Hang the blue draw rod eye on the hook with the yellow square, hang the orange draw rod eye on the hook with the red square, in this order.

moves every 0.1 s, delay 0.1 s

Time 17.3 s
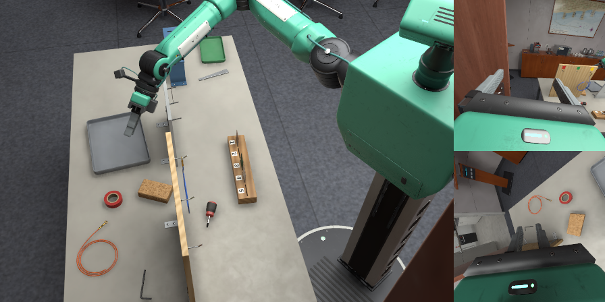C551 R427753477460572443500562579028e514693573 L605697314401507488488509599110e685780346

hold
hold
hold
hold
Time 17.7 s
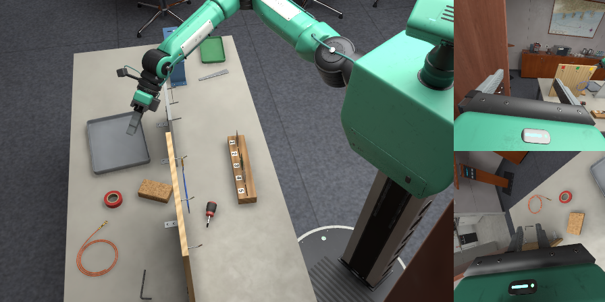C551 R428752477460572443500562578028e514693572 L606697314401507488488509599110e685780346

R503497501
hold
hold
R498505500498502498500
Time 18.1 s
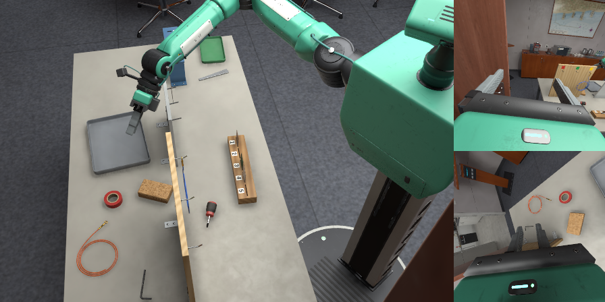C551 R428752477460572443500562578028e514693572 L606697314401507488488509599110e685780346

R494512501496505495500
R491517502495508493500
R488521502494510491500
R487524502493511490500
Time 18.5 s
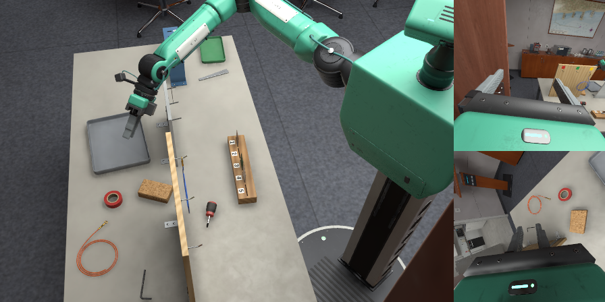C551 R424758477461572442512566574028e512694571 L606697314401507488488509599110e685780346

R486525501492512490500
R485524500492512490500
R485524498493512489500
R485523498493512489500
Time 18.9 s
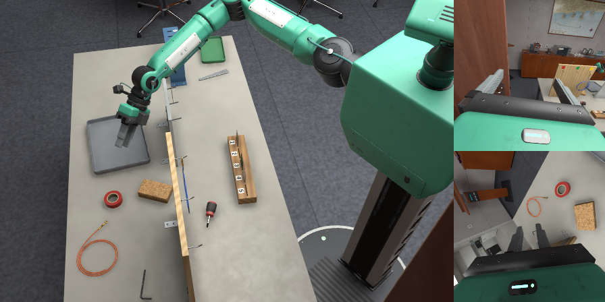C551 R418768478462571440532571563028e507699567 L606697314401507488488509599110e685780346

R485523497493512489500
R485523496494512489500
R485522495495513490500
R486521494495513490500
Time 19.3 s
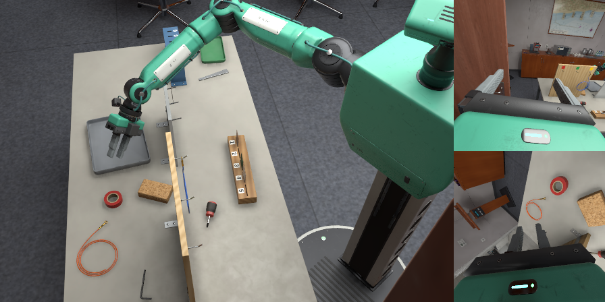C551 R410780476464571440557568546028e501706561 L606697314401507488488509599110e685780346

R487520493494513489500
R487520492494513489500
R488520491495513490500
R489520490496513490500
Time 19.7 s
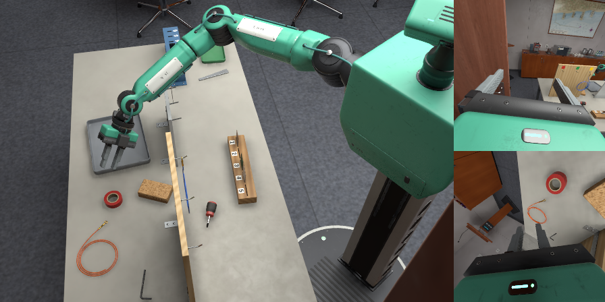C551 R404788473464572440573561529028e496712553 L606697314401507488488509599110e685780346

R489519490496513489500
R490518489496514489500
R491517488496514490500
R492517487496514490500
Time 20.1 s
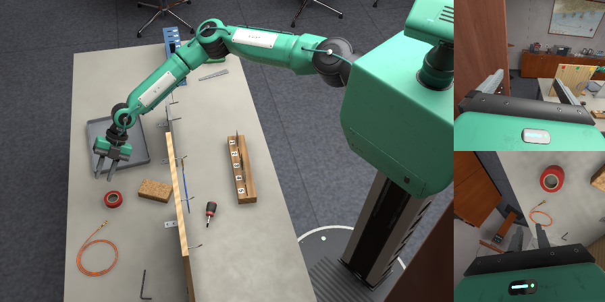C551 R399798468464574443587549509028e491719545 L606697314401507488488509599110e685780346

R493517487496514490500
R495517486496514490500e490507477
R496517486497514490500
R496516486497514491500
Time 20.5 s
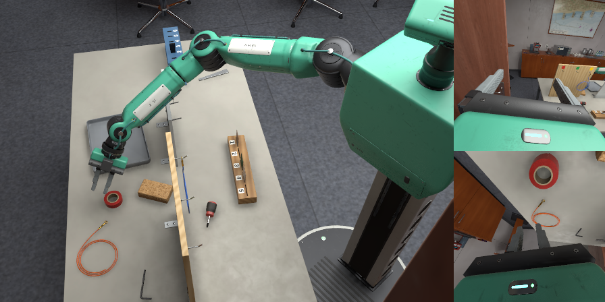C551 R395807462465576446593532485028e487723536 L606697314401507488488509599110e685780346

R498517486497514491500
R499517487497515491500
R499516486497515491500
R500517486497514490500
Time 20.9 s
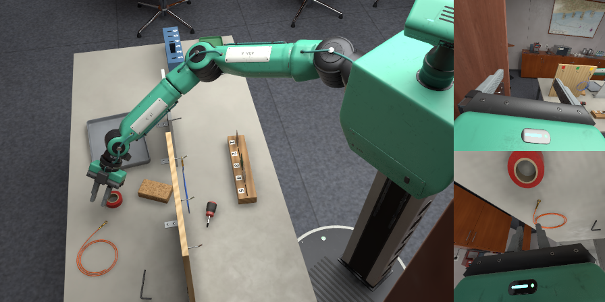C551 R394815456464579450591518463028e484726526 L606697314401507488488509599110e685780346

R501518487497514491500
R501519487497514492500
R500520488497512493500
R500519491499507496500
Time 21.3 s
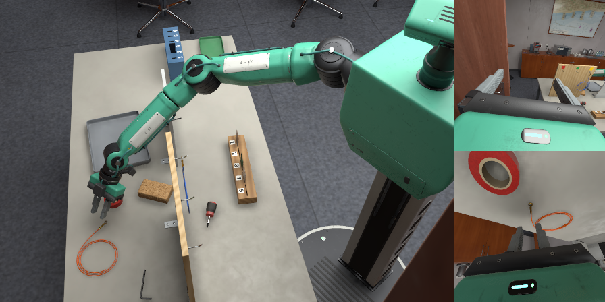C551 R393824449465581453583503444028e482730517 L606697314401507488488509599110e685780346

R500514494500503498500
R500507497
hold
hold
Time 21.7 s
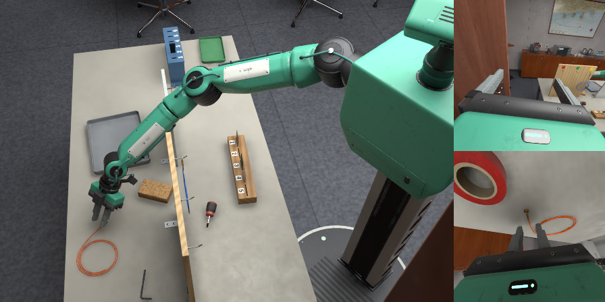C551 R393830447466582454580500440028e482735509 L606697314401507488488509599110e685780346

hold
hold
R500506498500501500496
R499512497500502500492
R500513497
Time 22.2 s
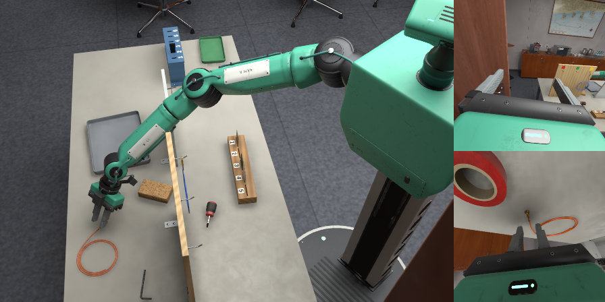C551 R393831446466582455580500439020e482736508 L606697314401507488488509599110e685780346

R499508499
R501505499
R502504500
hold
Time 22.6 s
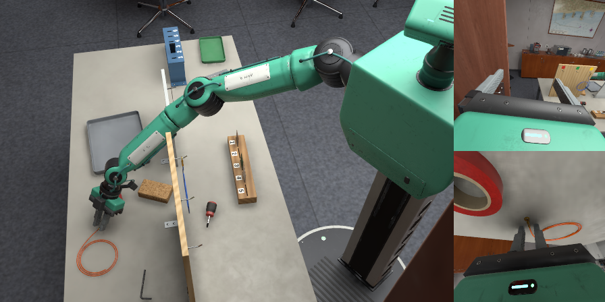C551 R392836446465582455579500439020e483740504 L606697314401507488488509599110e685780346

R501499500500500501497
R501499500500500500480
hold
hold
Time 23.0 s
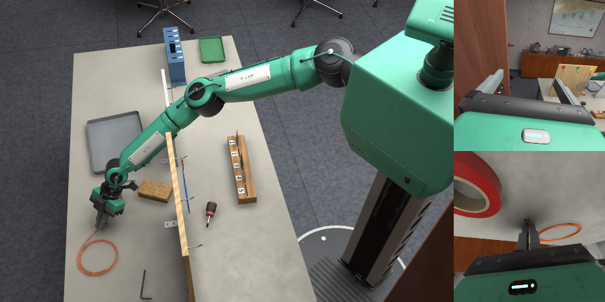C551 R392836446465582455579500439004e484741503 L606697314401507488488509599110e685780346

hold
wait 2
R501488499
R501476497
R501463493500498501500
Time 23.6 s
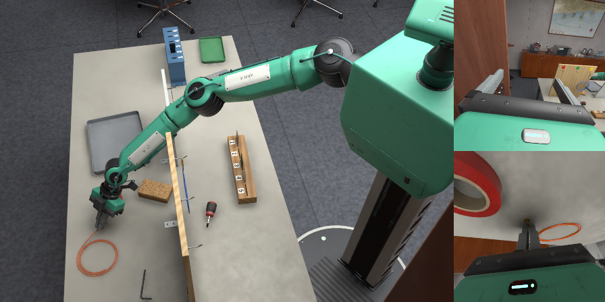C551 R392834445465582455579500439004e483740504 L606697314401507488488508599110e685780346

R502455489500495501500
R503449486501492500500
R504448484501490500500
R505448483501489501500
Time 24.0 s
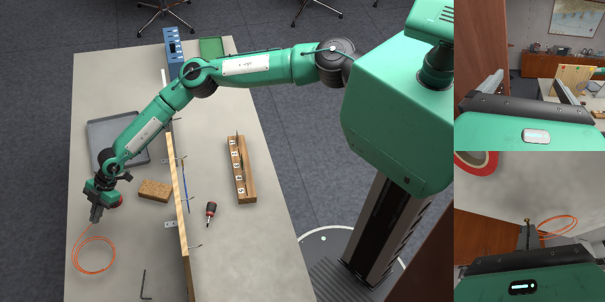C551 R392819442466582454582501443004e479727511 L606697314401507488488509599110e685780346

R505448483500489501500
R505448483500489501500
R506448483500490502500
R507448483500490502500
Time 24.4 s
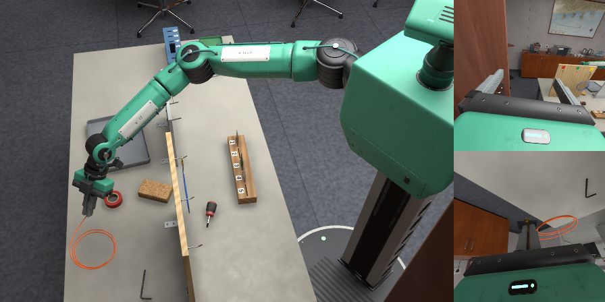C551 R394794433474582449591503459004e478716515 L606697314401507488488509599110e685780346

R508448483500489502500
R508448484501489503500
R508449484501490504500
R510449484500490504500
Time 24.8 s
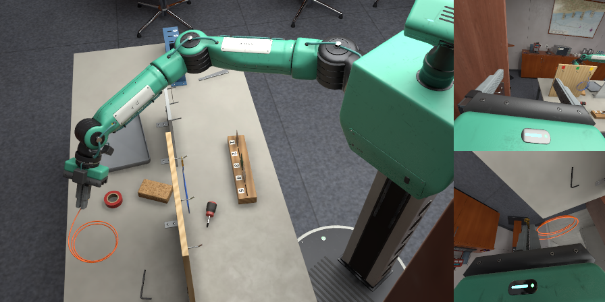C551 R397772426479582446596507474004e477707516 L606697314401507488488509599110e685780346

R511449484500490504500
R512448484501490504500
R514449484501490505500
R515449485501490506500e499479495
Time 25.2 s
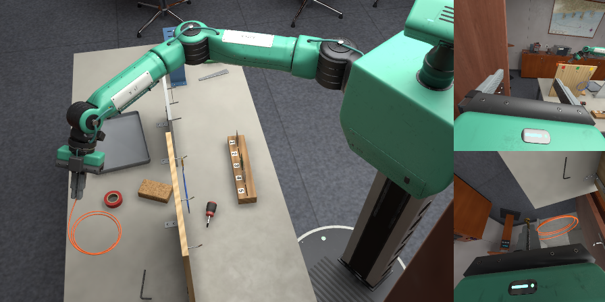C551 R401749419482581444598514488004e476700516 L606697314401507488488509599110e685780346

R516450486501490506500
R518450486501490506500
R520451486502490507500
R521452487502490508500
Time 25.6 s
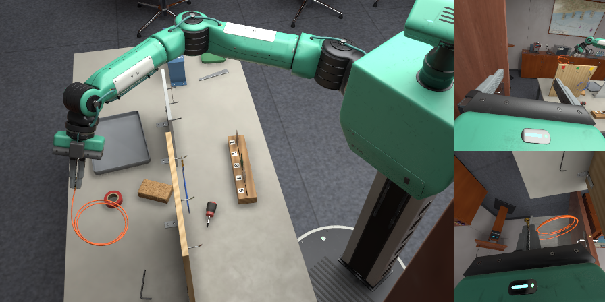C551 R408728412483580443597523504004e477691515 L606697314401507488488509599110e685780346

R524453487502490508500
R528455487503490508500
R531456488503490509500
R535460489503490509500
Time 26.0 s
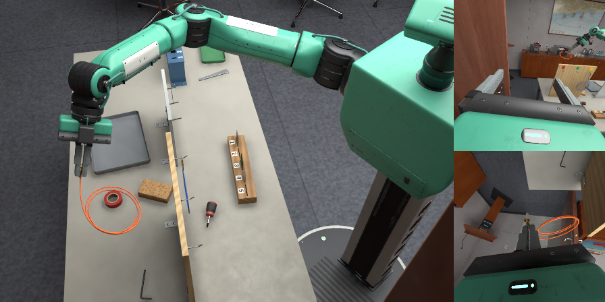C551 R418708407482580443592534519004e477684514 L606697314401507488488509599110e685780346

R538464490503490510500
R543471491504490510500e504483501
R548479492505490510500
R551489493505490511500
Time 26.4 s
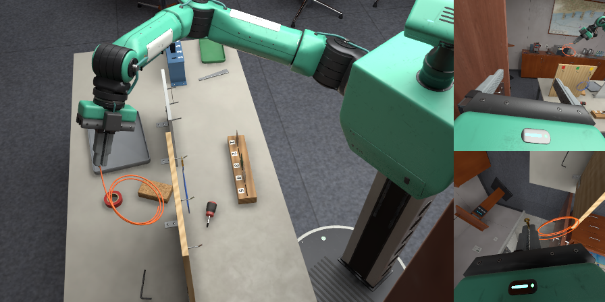C551 R434692402478580445582546535004e479676515 L606697314401507488488509599110e685780346

R551499494505490512500
R550510495506490511500
R548518495507490511500
R545525494507490512500
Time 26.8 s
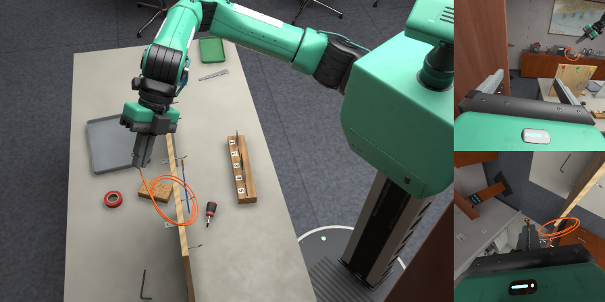C551 R456692399472580448566556550004e480673516 L606697314401507488488508599110e685780346

R543529493507490512500e499495491
R540533493507490512500
R536536493508490513500
R532539493509490513500
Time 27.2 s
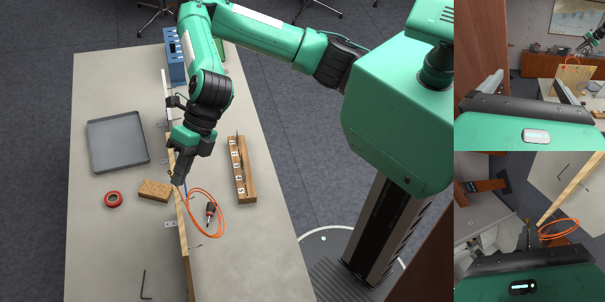C551 R472702396465580451549560563004e479672513 L606697314401507488488509599110e685780346

R530540492509490513500
R527541490509491513500e495502466
R524542490509491513500e497501461
R520543489510491512500e498503458
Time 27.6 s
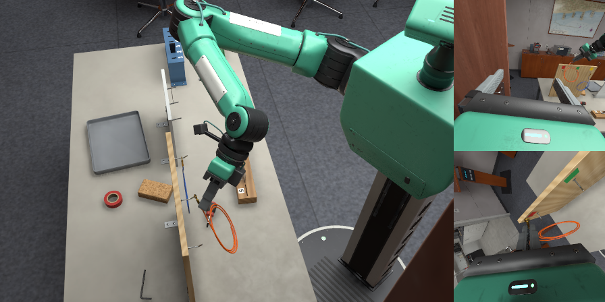C551 R487722391454578457524558578004e477673500 L606697314401507488488508599110e685780346

R517542488510492512500
R512538488508493510500
R507531490506494508500
R502523493504496505500e501507479
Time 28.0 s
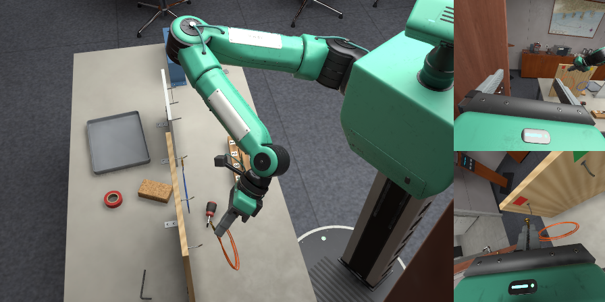C551 R494741385446575462504548588004e477676482 L606697314401507488488508599110e685780346

R499517496503498503500
R497512498
R496508498500500501500
R497505499
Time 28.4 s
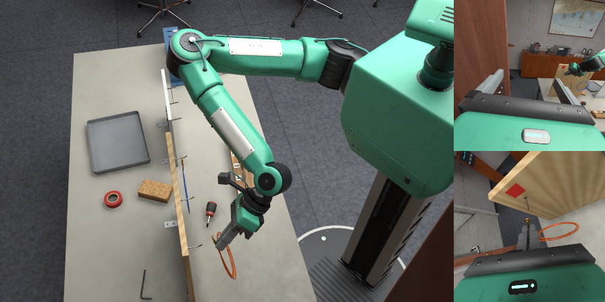C551 R494749382443574463498544590004e477679476 L606697314401507488488508599110e685780346

hold
hold
hold
hold
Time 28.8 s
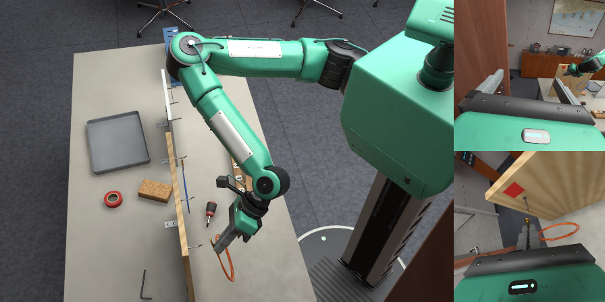C551 R493751381443573463498544590004e477680475 L606697314401507488488508599110e685780346

hold
hold
R499499502
hold
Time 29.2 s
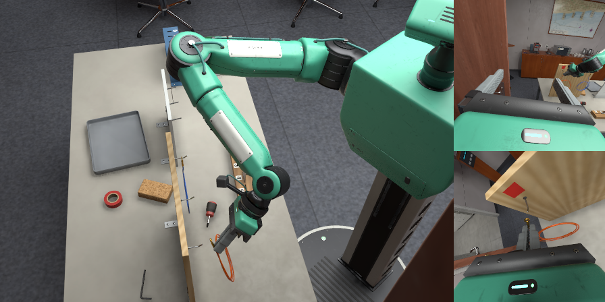C551 R493751381443573463498544590004e477680475 L606697314401507488488508599110e685780346

hold
hold
hold
R495503501
R491506499
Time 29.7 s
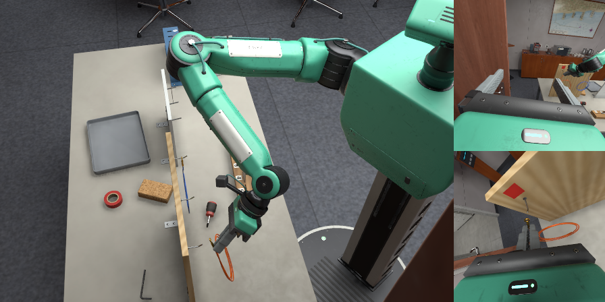C551 R493751381443573463498544590004e477680476 L606697314401507488488508599110e685780346

R491506499
R493505500
R494504501
R495503501
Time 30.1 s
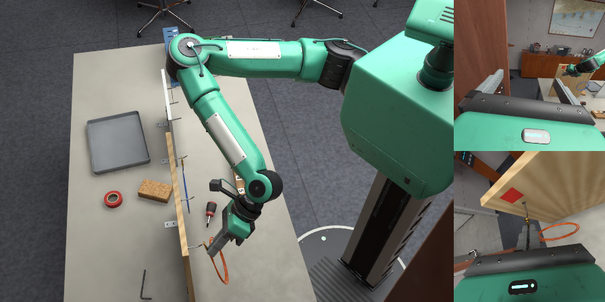C551 R489754381443573463498544590004e476682476 L606697314401507488488508599110e685780346

R496502501500500502500
R496502500500499503500
R495503500499499505500e501500495
R494503500498500507500
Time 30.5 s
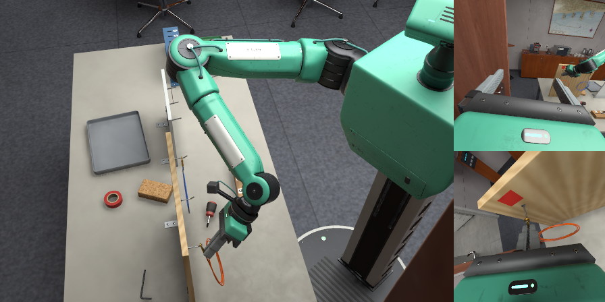C551 R486755380441572463496544590004e476683476 L606697314401507488488508599110e685780346

R494502500498500508500
R495501500498500509500
R495500501498500509500
R496500501499500509500
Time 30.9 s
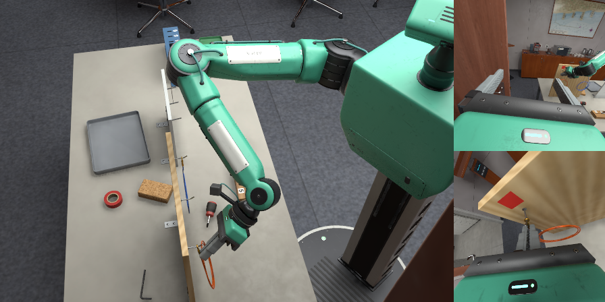C551 R484757380432563461491545589004e476684474 L606697314401507488488508599110e685780346

R497500501499500506500
R498500501499500504500
hold
hold
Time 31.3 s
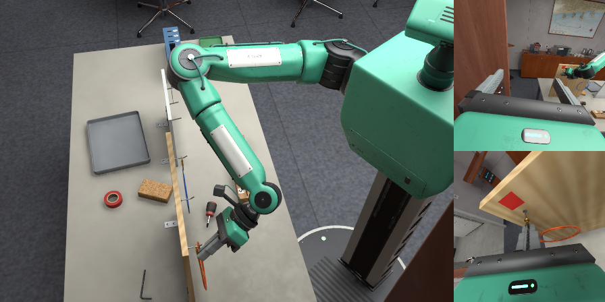C551 R482757380427556460487545588004e476685472 L606697314401507488488508599110e685780346

hold
hold
hold
hold
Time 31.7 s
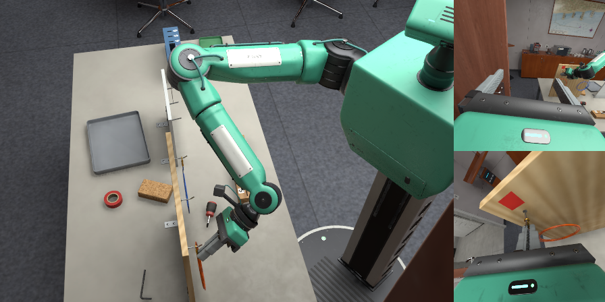C551 R482757380427556460487545588004e476686471 L606697314401507488488508599110e685780346

hold
hold
R501499501500500500524
hold
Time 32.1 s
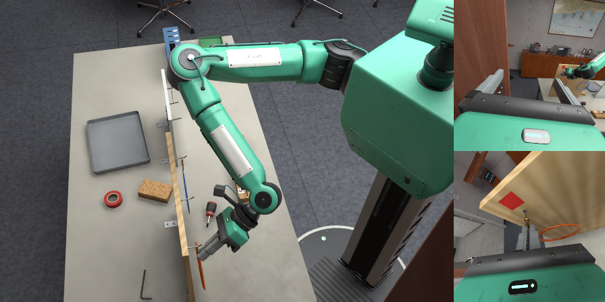C551 R482757380427556460487545588007e476686471 L606697314401507488488508599110e685780346

hold
R500499502
R505498504
R514495506e502496495
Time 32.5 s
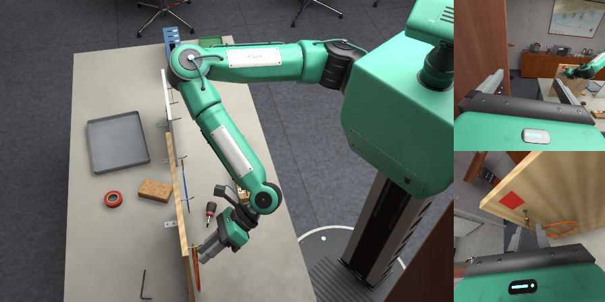C551 R483757379427556460487545588028e476686471 L606697314401507488488508599110e685780346

R523493508500500498518e501494496
R530493509501498494500e501495499
R533493510502496490540e499495506
R533494511502494487531e499494511
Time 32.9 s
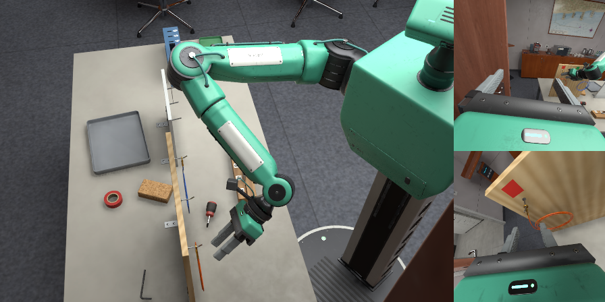C551 R494754383432561459487545588056e477684470 L606697314401507488488508599110e685780346

R531494510502493486534
R528495509503494487500
R523496507502495489513
R517497505501496492500
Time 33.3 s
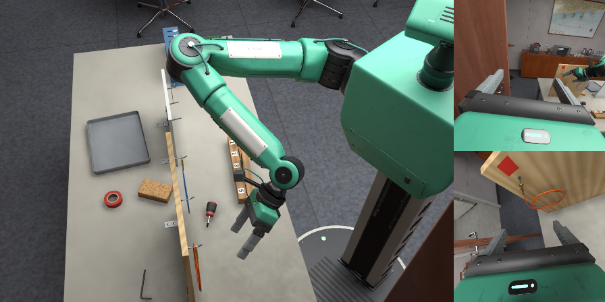C551 R505752386447573456488545589100e476681475 L606697314401507488488508599110e685780346

R509498503501498496500
R504499502
hold
hold
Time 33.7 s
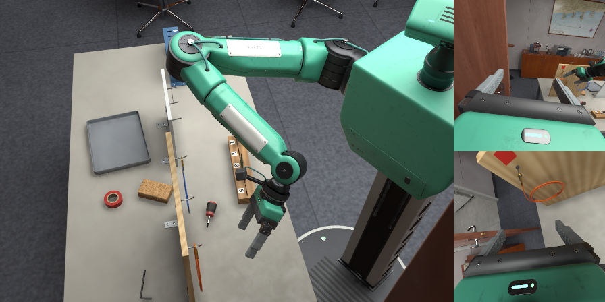C551 R510751387454577456488544589110e476681477 L606697314401507488488508599110e685780346

hold
hold
hold
hold
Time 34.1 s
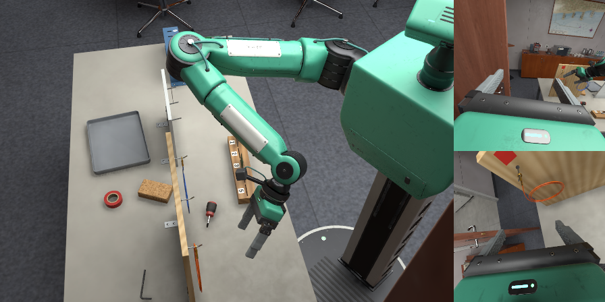C551 R510751387454577456488544589110e476681477 L606697314401507488488508599110e685780346

hold
hold
hold
hold
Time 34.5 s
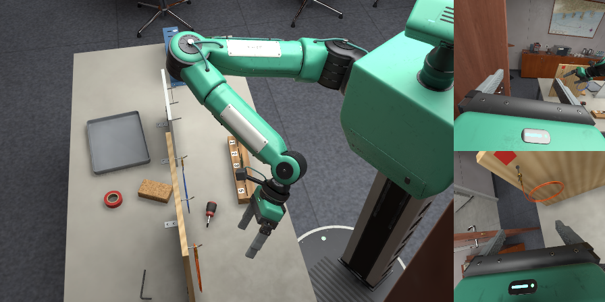C551 R510752387454577456488544589110e476681477 L606697314401507488488508599110e685780346

hold
hold
hold
hold
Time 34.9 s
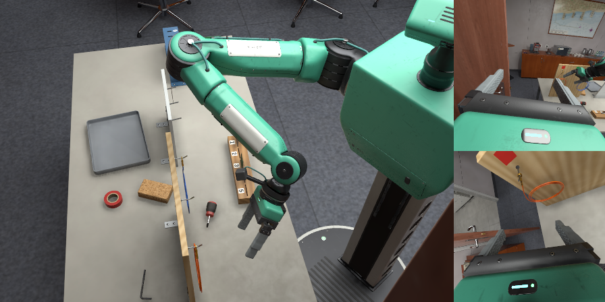C551 R510752387454577456488544589110e476681477 L606697314401507488488508599110e685780346

done
